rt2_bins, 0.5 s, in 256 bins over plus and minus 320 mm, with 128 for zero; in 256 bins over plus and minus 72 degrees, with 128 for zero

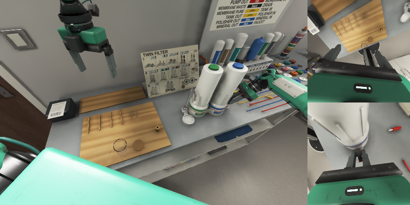R 753 -289 68, -15 55 -82, 97 24 -1, 19. L 403 299 384, 0 0 -100, 0 -100 0, 110. Base. Head 17 47. Camera 132 23 593, 65 20 -73, 29 -96 0

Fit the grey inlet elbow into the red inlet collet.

0 128 130 123 128 128 128 255 128 128 128 128 128 128 0 128 128 128 128 128
